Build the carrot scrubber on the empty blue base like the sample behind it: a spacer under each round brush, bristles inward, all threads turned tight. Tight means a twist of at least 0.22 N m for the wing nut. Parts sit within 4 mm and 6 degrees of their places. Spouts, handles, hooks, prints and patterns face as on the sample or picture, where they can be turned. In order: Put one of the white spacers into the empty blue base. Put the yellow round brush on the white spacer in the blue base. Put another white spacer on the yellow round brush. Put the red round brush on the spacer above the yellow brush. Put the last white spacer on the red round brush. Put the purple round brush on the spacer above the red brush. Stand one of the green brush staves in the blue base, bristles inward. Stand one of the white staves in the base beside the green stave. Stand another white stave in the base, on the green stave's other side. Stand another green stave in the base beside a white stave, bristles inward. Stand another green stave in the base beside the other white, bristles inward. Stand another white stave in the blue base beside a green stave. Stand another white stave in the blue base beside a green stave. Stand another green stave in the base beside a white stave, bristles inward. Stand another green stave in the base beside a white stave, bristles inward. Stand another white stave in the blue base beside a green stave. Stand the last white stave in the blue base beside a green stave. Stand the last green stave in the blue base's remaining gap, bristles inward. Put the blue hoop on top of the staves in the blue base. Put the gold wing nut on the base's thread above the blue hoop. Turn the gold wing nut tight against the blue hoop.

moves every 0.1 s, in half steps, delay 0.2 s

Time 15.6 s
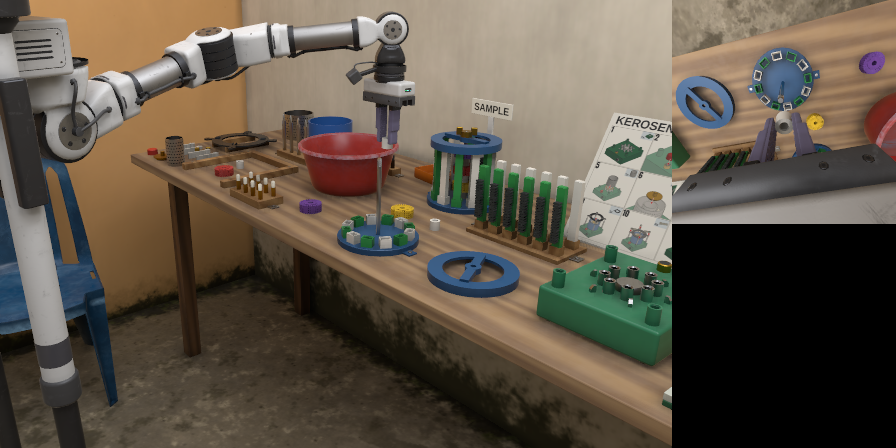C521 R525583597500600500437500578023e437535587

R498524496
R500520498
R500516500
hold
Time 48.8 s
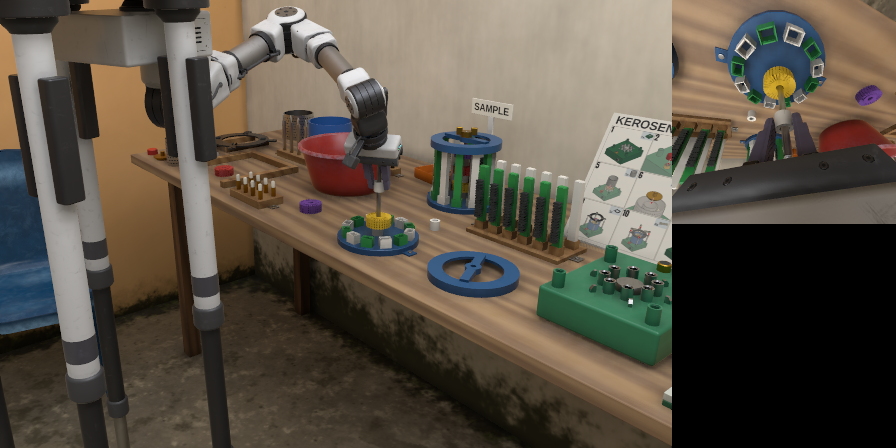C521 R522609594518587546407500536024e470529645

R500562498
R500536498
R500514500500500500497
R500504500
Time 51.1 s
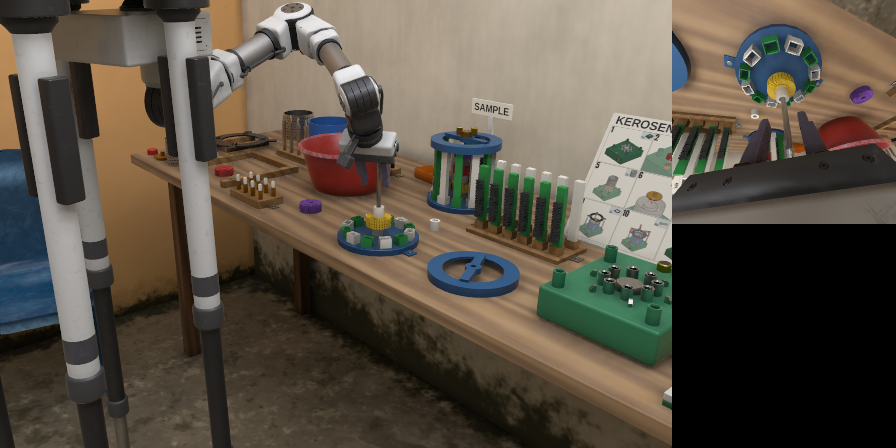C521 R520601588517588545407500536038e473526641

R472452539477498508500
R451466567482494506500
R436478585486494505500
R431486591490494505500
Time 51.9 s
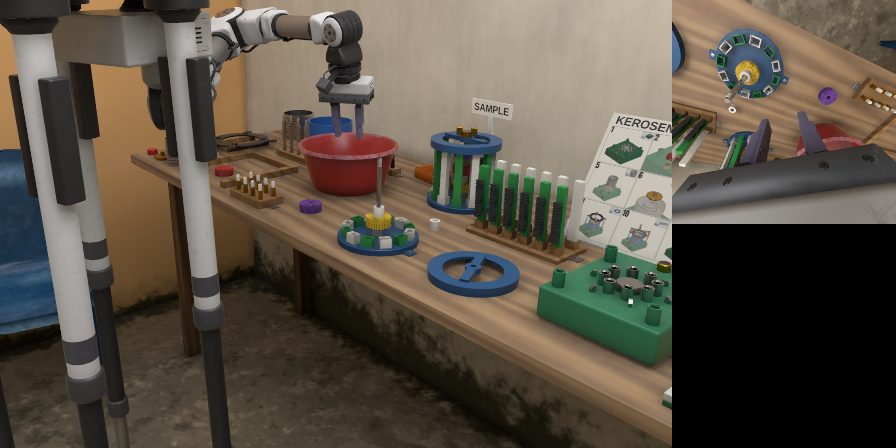C521 R504583609506598518405500531038e432531660

R429500592496492502500e376516490
R429500592498494502500e377504478
R429500592496494502500e382494468
R427500592496492502500e392502465
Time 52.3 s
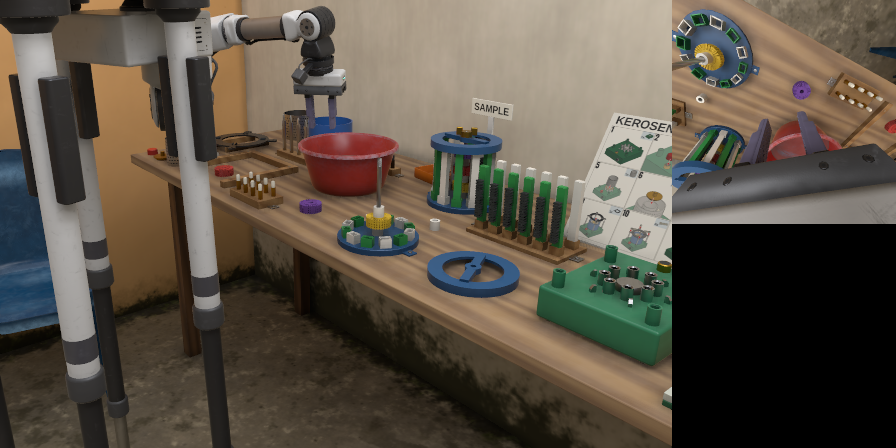C521 R489582628504599514403500526038e405536661

R427500592496492500500
R429500592498492500500
R429500592498494502500e428504461
R429500590496494502500e435484456
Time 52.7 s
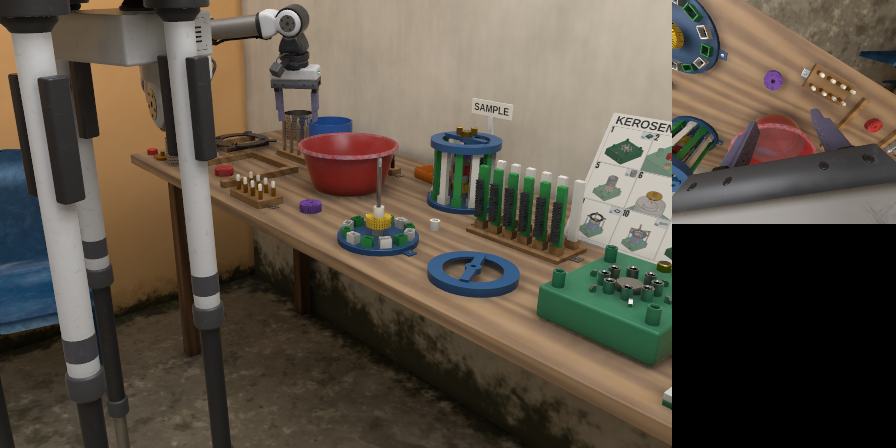C521 R474582647503599511402501521078e383538654

R429500590496492502500e444492461
R429500592496492500500e459508472
R429502592496494500500
R427502592496494500500
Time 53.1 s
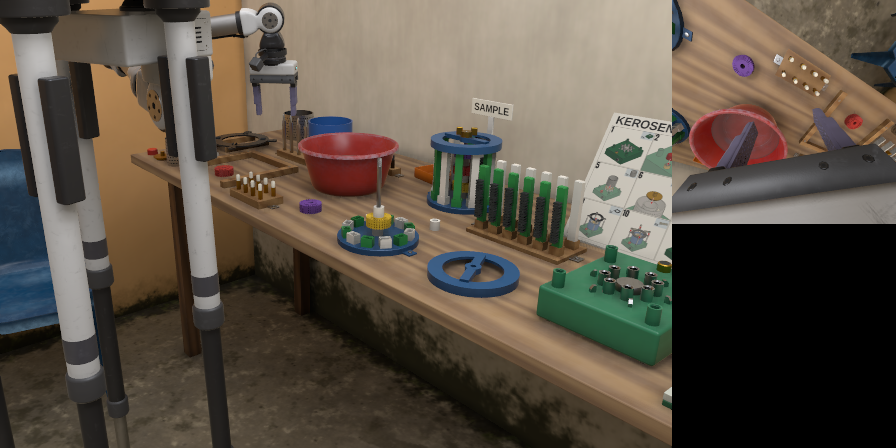C521 R459582666502600509401500517078e369538646

R429502592496492502500
R431506591496492502500
R431514591498494500500
R431522589498494500500
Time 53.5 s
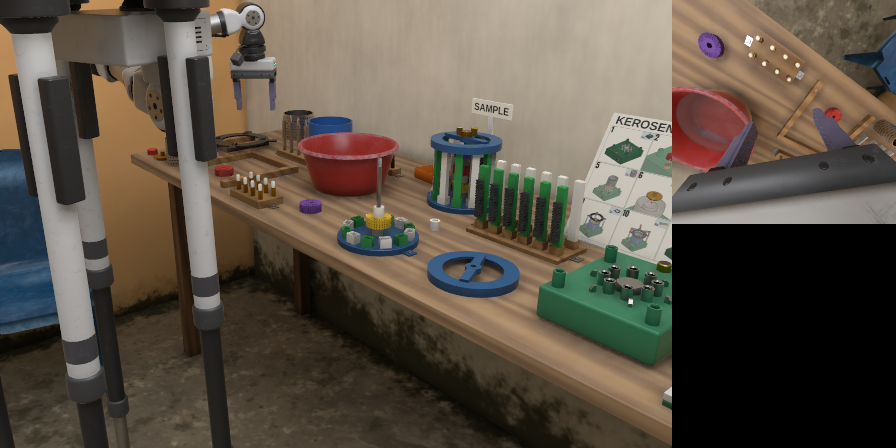C521 R444582685501600505401500512078e363541642

R432530587496492500500
R436540585496494500500
R440556580498494500500
R445568576498494500500
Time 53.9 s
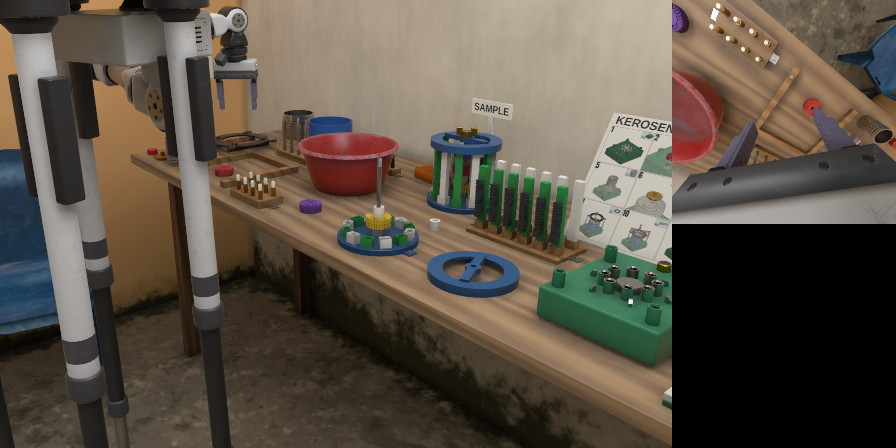C521 R430586704501600503400500507078e363545642

R456584563
R465598552498496500500
R477608534
R488612521
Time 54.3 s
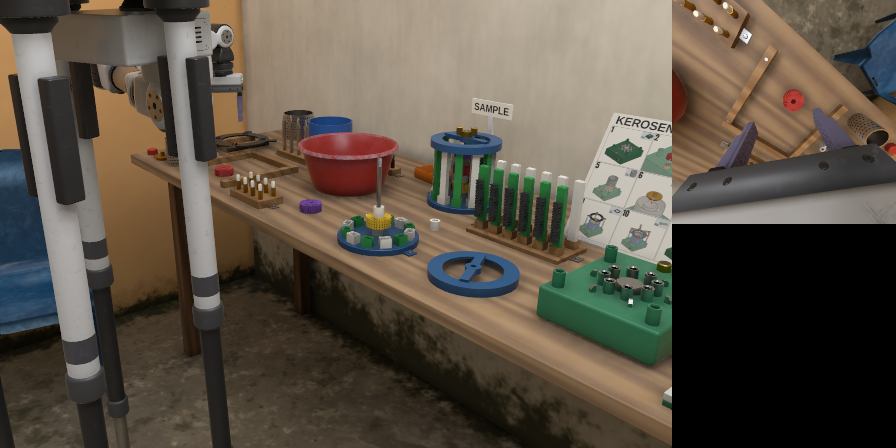C521 R418599719501600500400501503078e365551645

R497610510
R498602504
R500584502
R502566500
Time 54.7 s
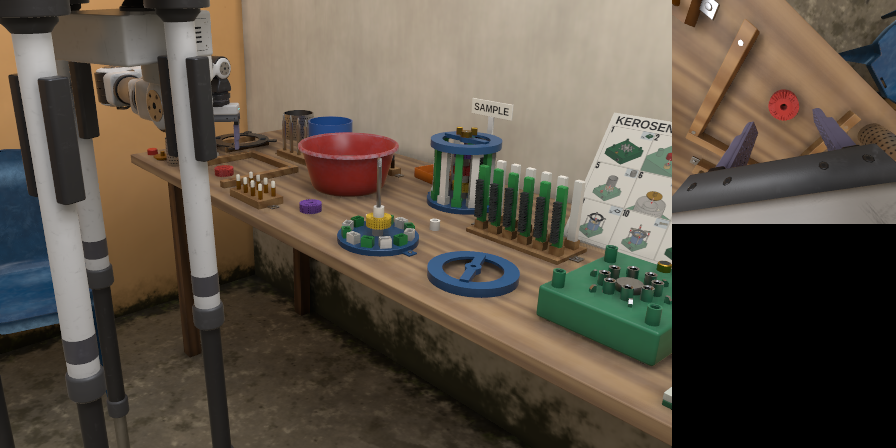C521 R414622724500600499400500502078e367562647

R502536500
hold
R500500500
hold
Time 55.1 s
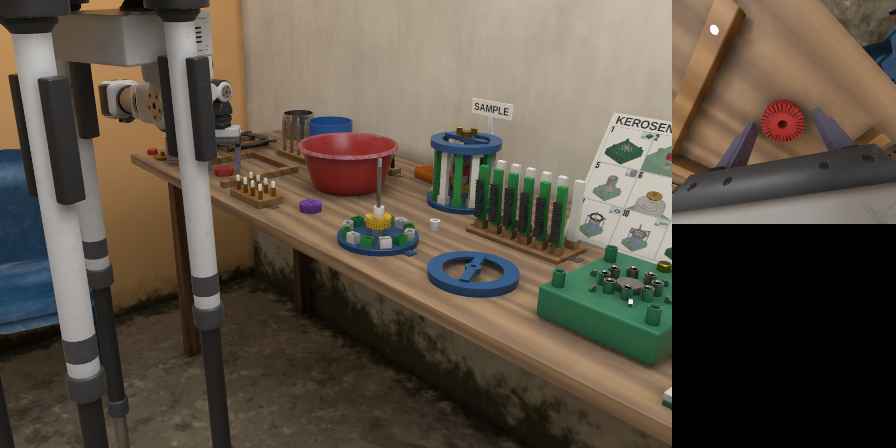C521 R414635725500600500400500502078e368569646

R502500500500498500490
R502500500
R504500500
R502502500
R502502500500500500460
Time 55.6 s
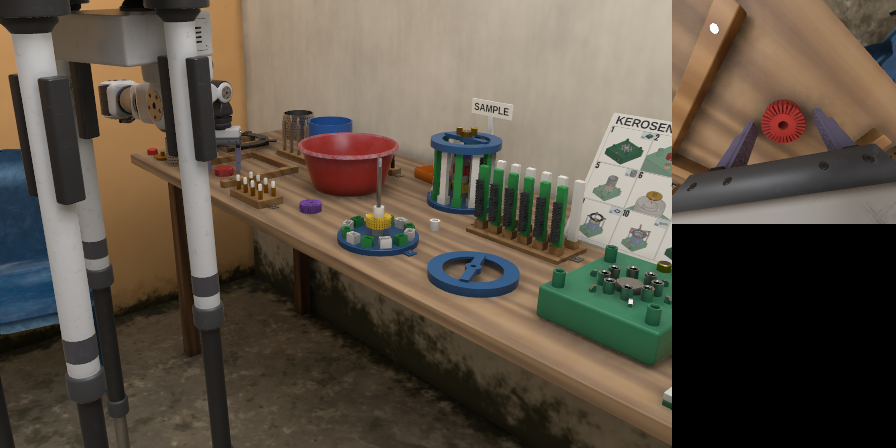C521 R414636725500600500400500501075e368569646

R500500500500500500460
R500500500500500500460
R500500500500500500490
R500500500500500500490
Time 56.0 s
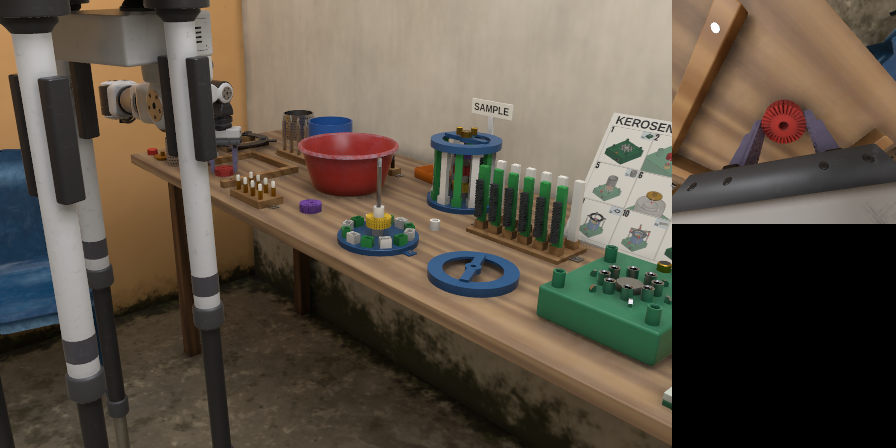C521 R414636725500600500400500501055e368569647

R500500500500500500490
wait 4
R500464500
R500428498500502500500
R502396496500504500500e492452499
R505388489500506500500e492452497
R514382480500506500500
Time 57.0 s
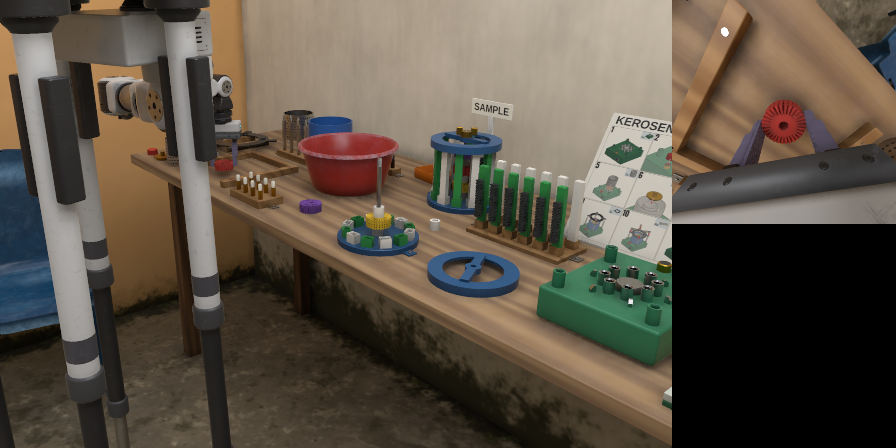C521 R414629724500600500400500502055e367565647

R523386470500508500500
R536394456500508500500
R547406443500508500500
R555420432498508500500
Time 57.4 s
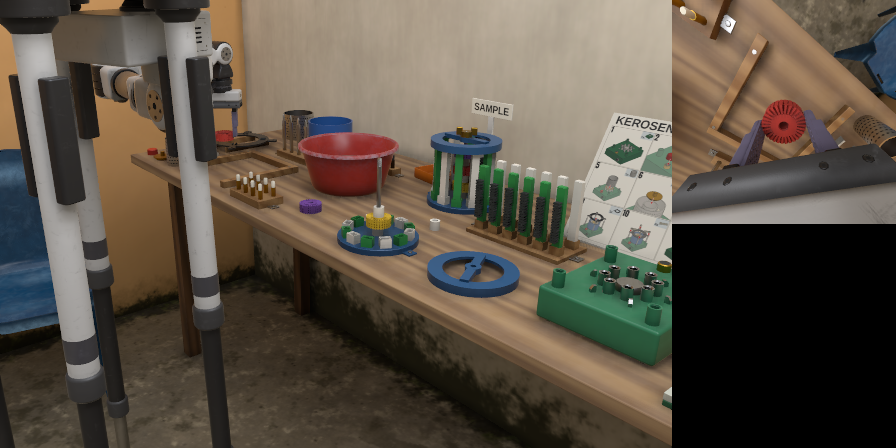C521 R417606721500600501400500506055e365555645

R561434424498508500500
R568450417500508500500e499458492
R573464410500508500500e503448492
R577476408498506500500e508460497
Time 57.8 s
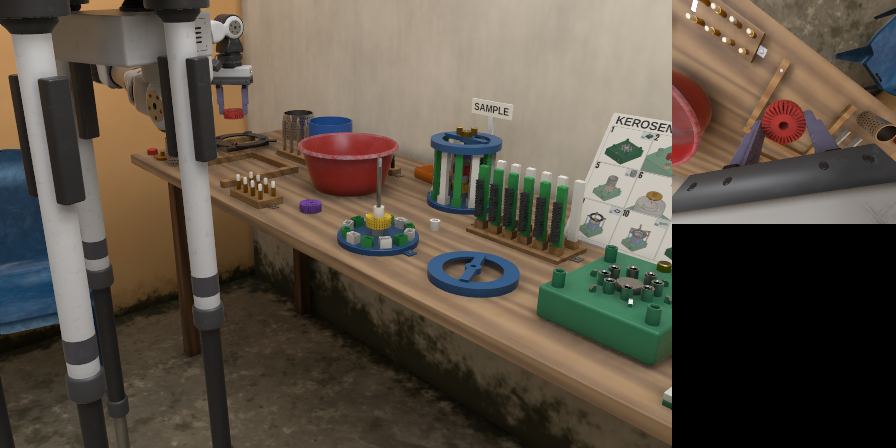C521 R428589707500600500401500512055e364546644

R577486408498506500500e510478503
R577494408500506500500e519484510
R577498406500506500500e523484514
R579500406498506498500
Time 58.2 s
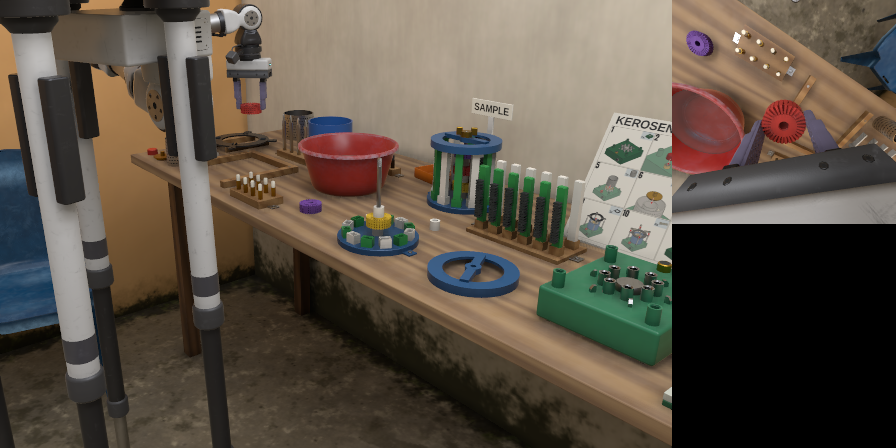C521 R443583689500600500401500516055e366538643

R579502406498506498500
R579502406500506498500
R577502408500506500500
R577502408500506500500
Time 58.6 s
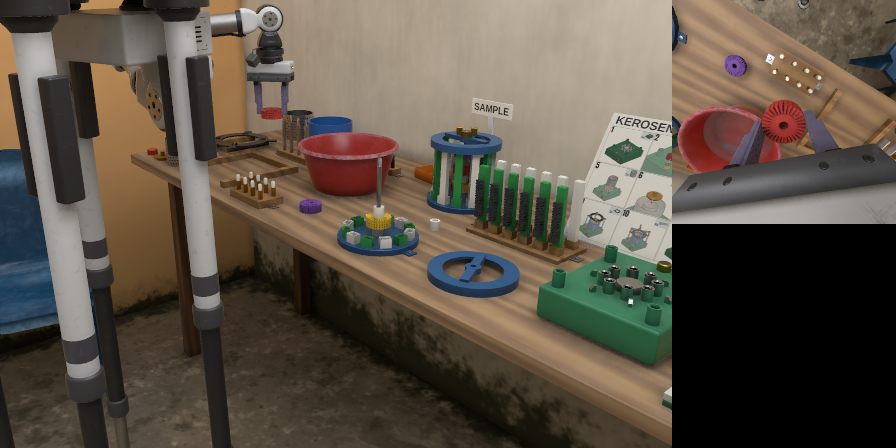C521 R459583669500600500402500521055e372534646

R577502408498506500500e574494535
R577500406500506498500e580498534
R577500406500506498500e589488529
R577500406500506500500e597474522
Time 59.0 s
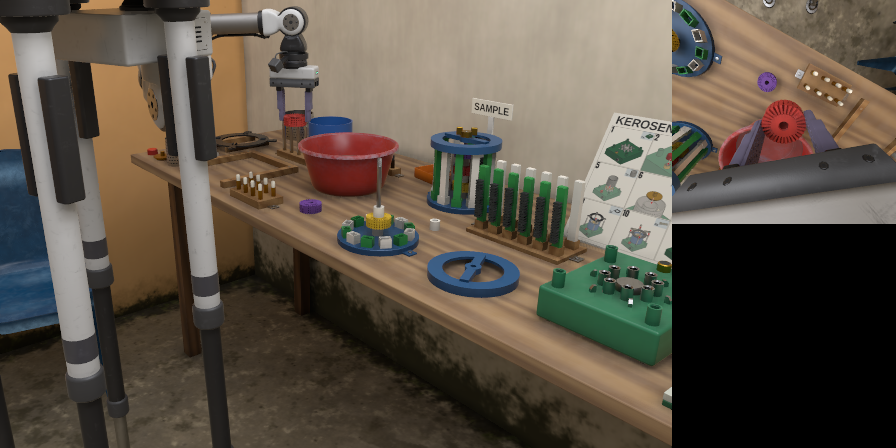C521 R475584650499600501403499525055e385531653

R577502408498506500500
R577502408498506500500
R577502406498506498500e616496510
R577502406500506498500e621500504
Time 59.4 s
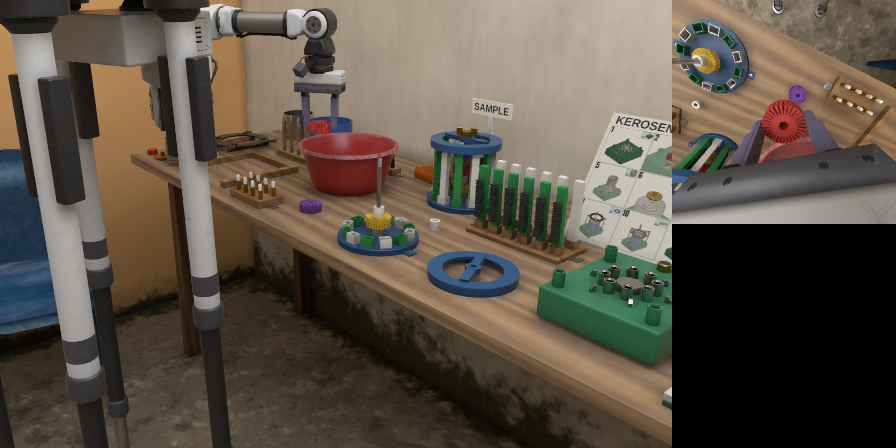C521 R491584630500600501404499529055e405527658

R577502406e626500493
R577500408500506500500e628516491
R575500410e625522483
R564502421498506500500e604510475
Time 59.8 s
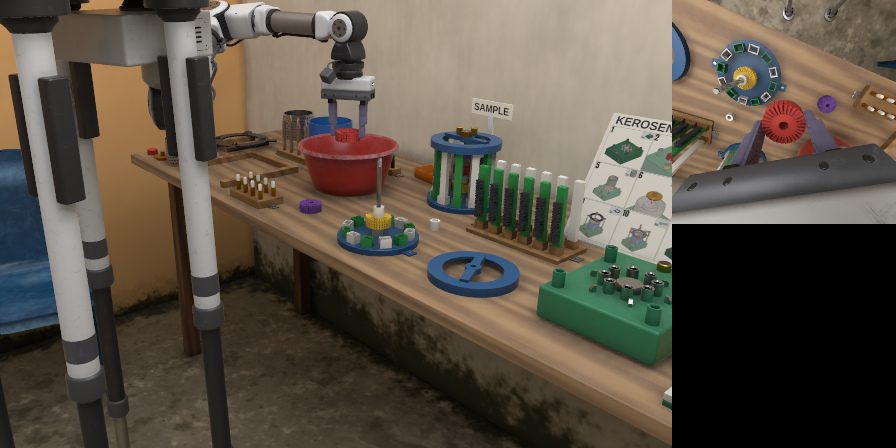C521 R507584611500600501405500532055e429526659

R550502437e576496474
R529500465e541496484
Re514500495
R500500500
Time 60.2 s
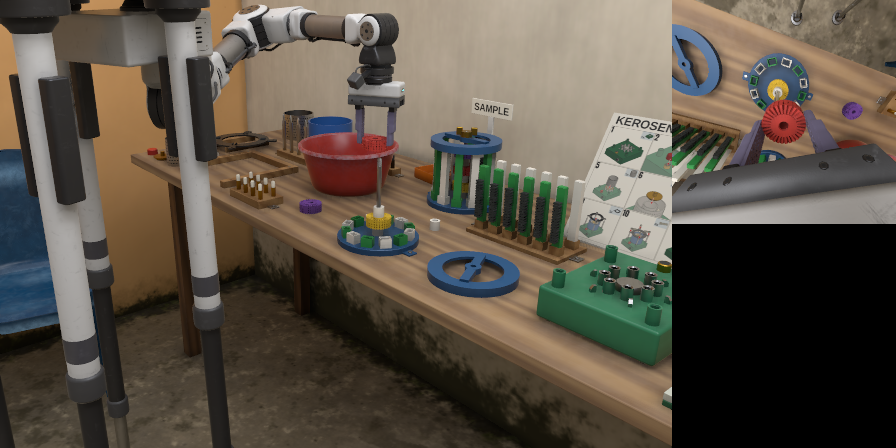C521 R520584595499600500407499536055e452528654

hold
hold
R500510500
R500518500
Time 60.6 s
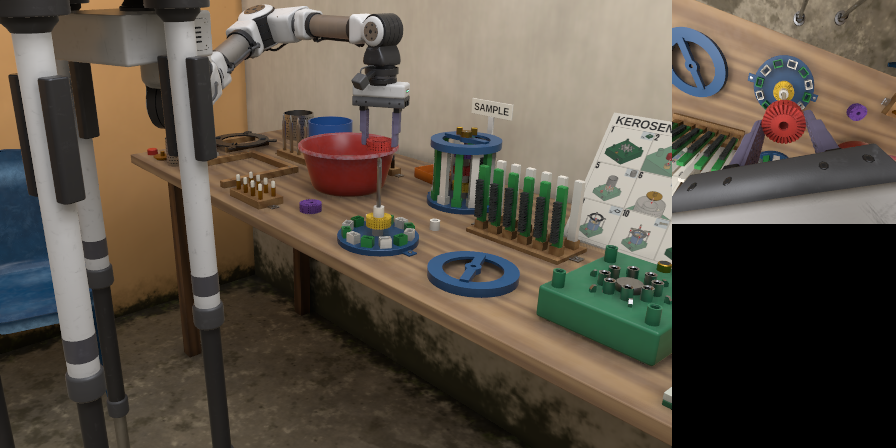C521 R522584593500600500407500536055e453528653

R500522500
R500518500
R500516500
R500514500
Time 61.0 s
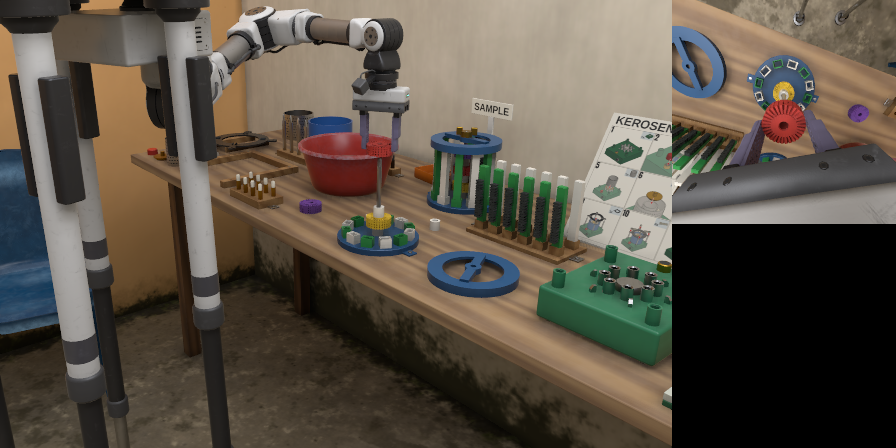C521 R522587593500600500407500536055e454529654

R500510500
hold
hold
hold
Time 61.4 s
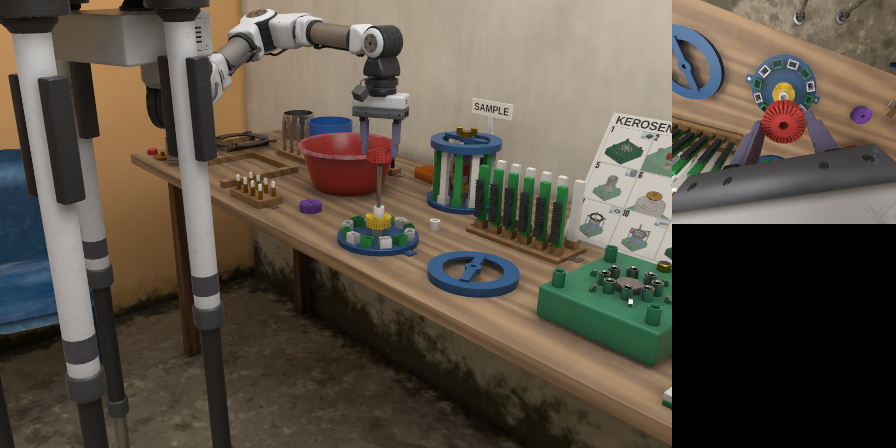C521 R522590593500600500407500536055e454530654

R500514500500500500509
R500528500504500498500
R500536500515500492500
R500536500529500489500
R500536502537500486500e536478474
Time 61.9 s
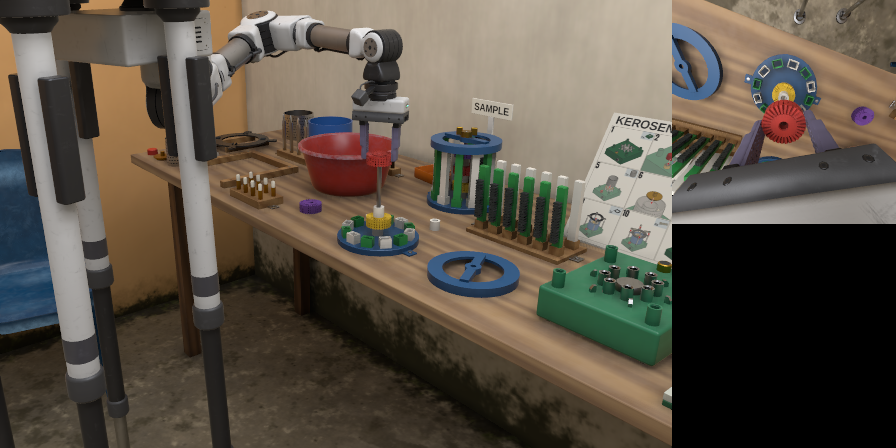C521 R522592593500600500407500536055e454531654

R500538502539500486509e546502477
R502540500539500484500e554508474
R502542500539500484500
R502542500539500484500
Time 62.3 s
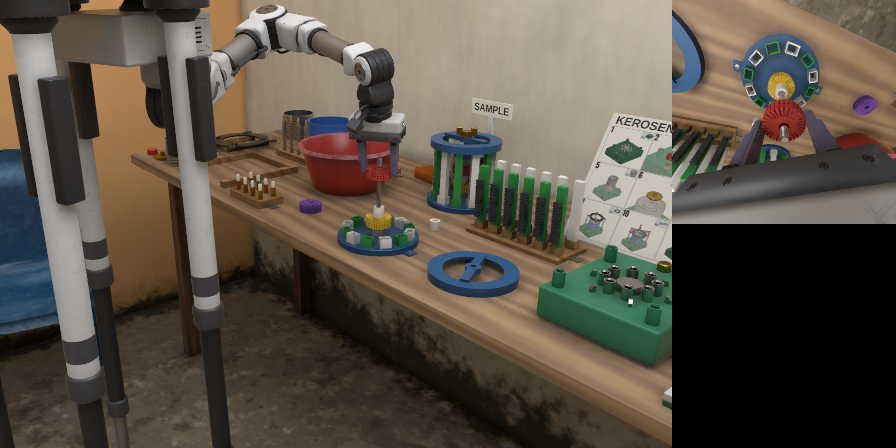C521 R522601594509597524407500536056e461529650

R500542500537500486500
R500540500523500492500
R500536498
R500532498
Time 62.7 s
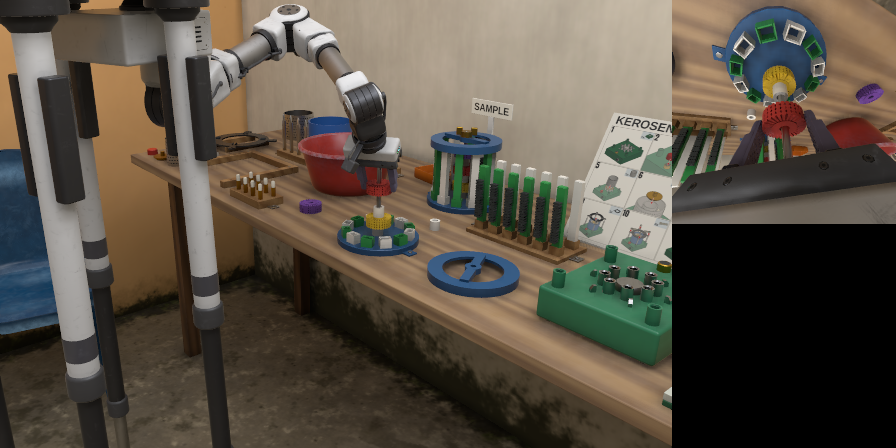C521 R522609594519585549407500536056e473528642

R500526498
R500516498
hold
hold
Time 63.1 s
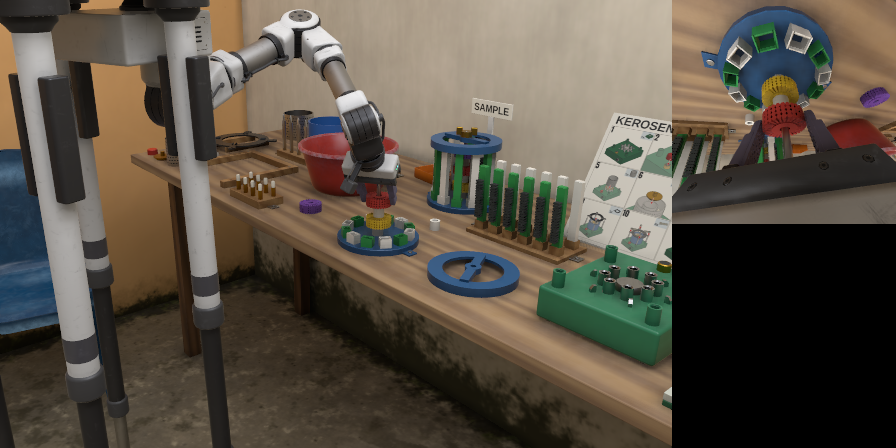C521 R522616594520583552407500536056e478531640

R500502500500500500514
hold
hold
hold
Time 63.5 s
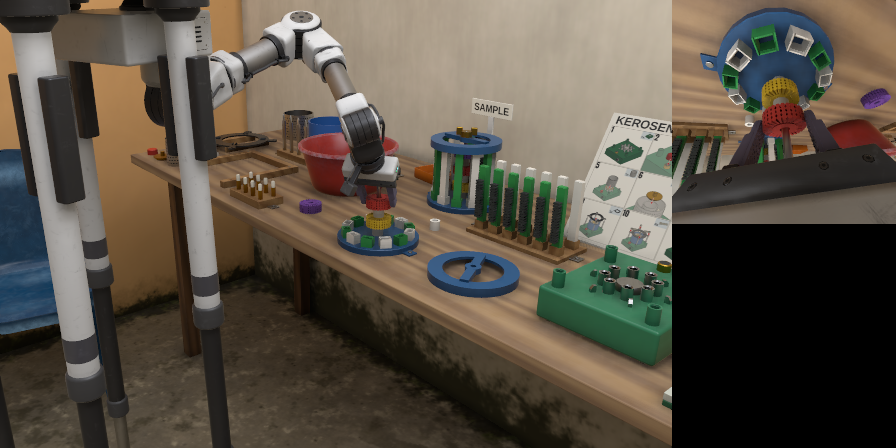C521 R522617594520582553407500536056e478531639

hold
R500498500
hold
hold
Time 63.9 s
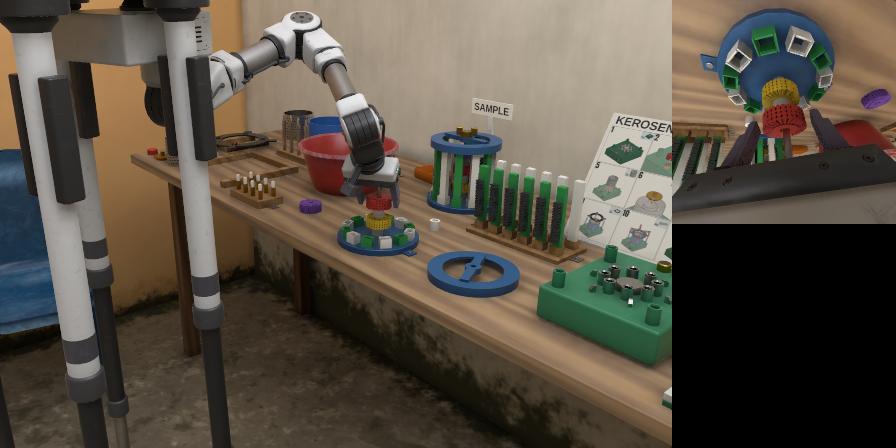C521 R522617594520583553407500536070e478531639

hold
R494470484
R489440469498500500500
R487412467490500503500
R490404479481500508500
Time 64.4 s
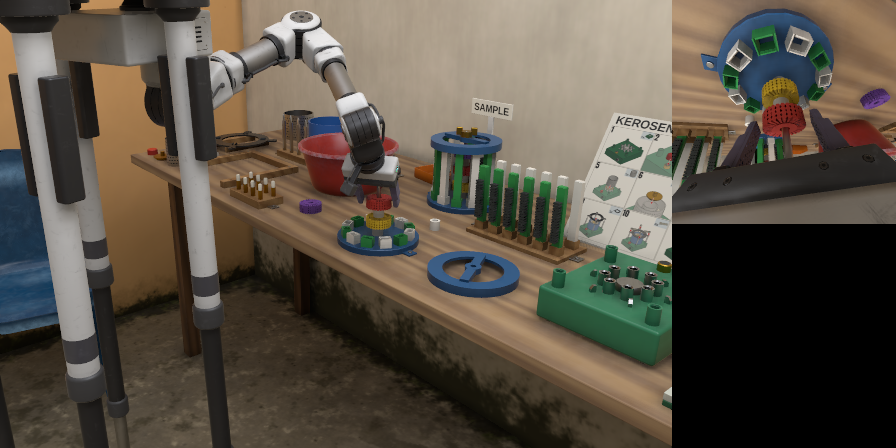C521 R522616594520583553407500536070e478530639

R495398494467500513500e430482543
R505404506457500516500
R526422521457500516500
R552444533463500516500
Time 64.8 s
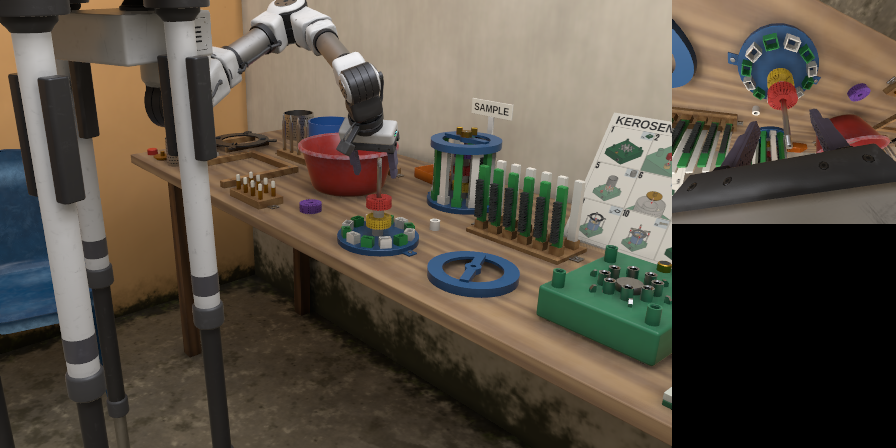C521 R519596588516590541407500536070e469523642

R575466547471500513500
R590486555477500508476
R597506561481500506500
R596524559484500506500
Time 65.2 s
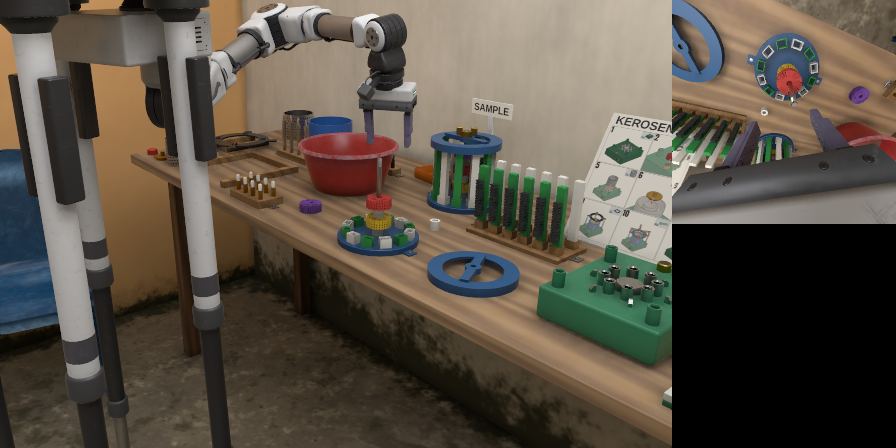C521 R529583594506598516407500536070e462528649

R585552550488500505500
R572580541490500503500
R553602531494500503500
R536614520496500500500
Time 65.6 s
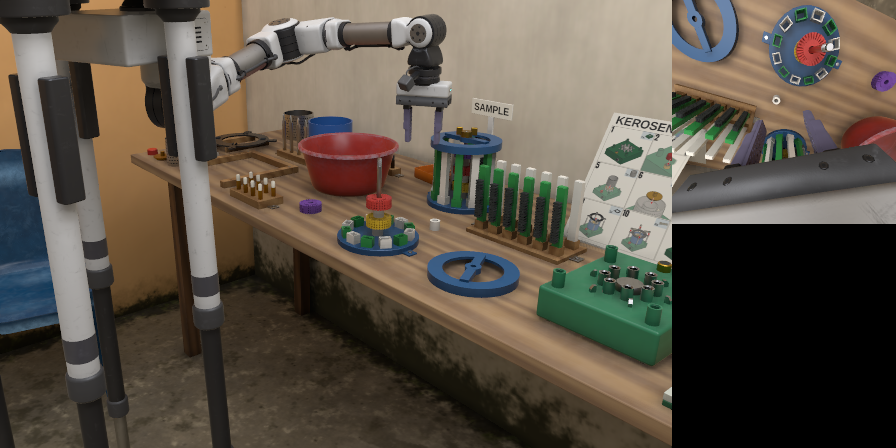C521 R548587605501600504407500536046e468536648

R521620510498500500500
R513622507
R506616501
R502608500
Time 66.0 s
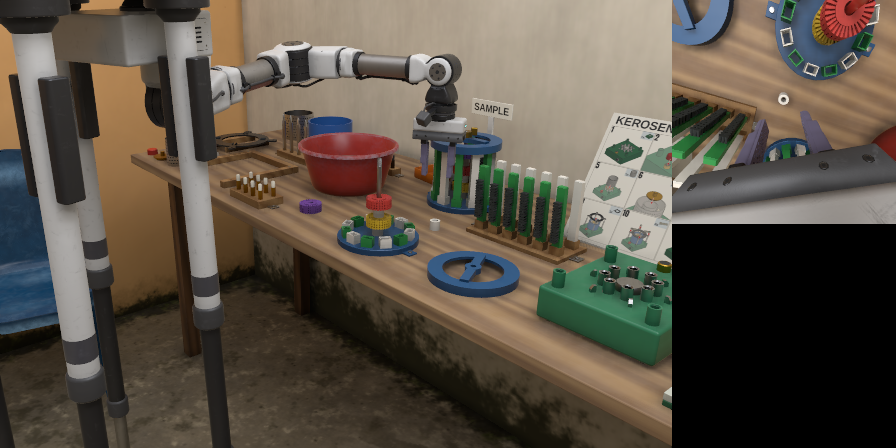C521 R556606610500600500407500536046e473549648

R500588500
R500568500
R500538498
R500514498
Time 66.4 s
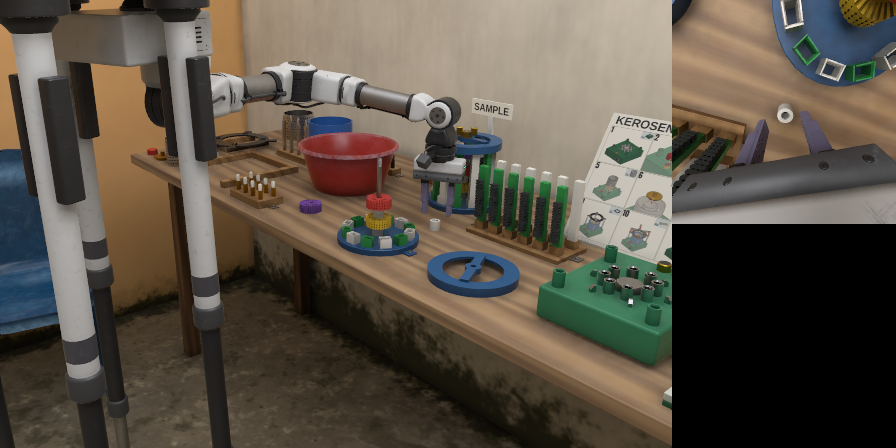C521 R557629611500600501407499536046e475560647

hold
hold
R498500502500500500490
R496500504500500500460
R496500502500500500460
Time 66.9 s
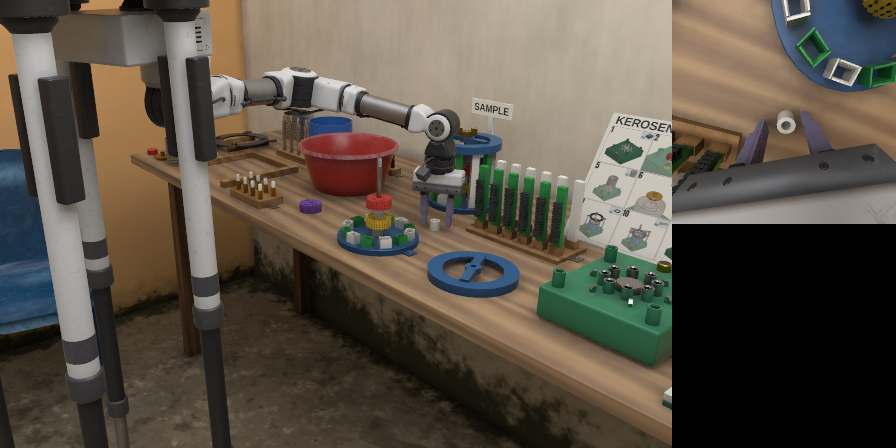C521 R557636611500600501407500536046e475562647

R498500500500500500460
R500500500500500500469
R500500500
hold
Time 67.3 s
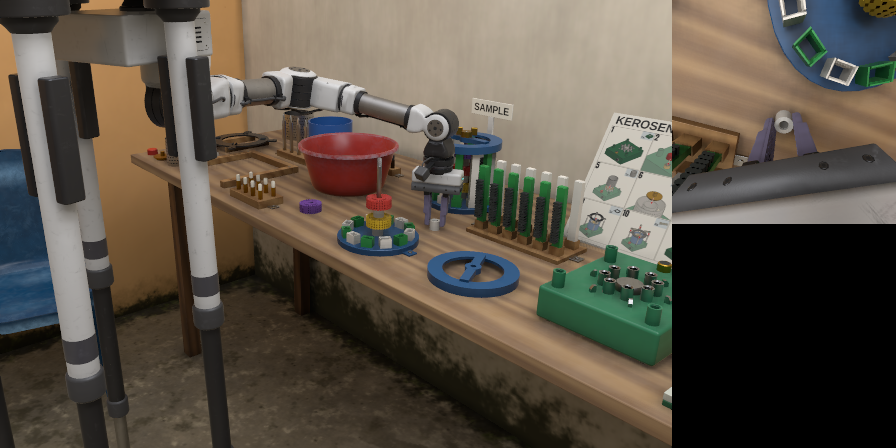C521 R556636611500600501407500536022e474562647

hold
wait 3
R500468500
R498432500
R496400500e491456507
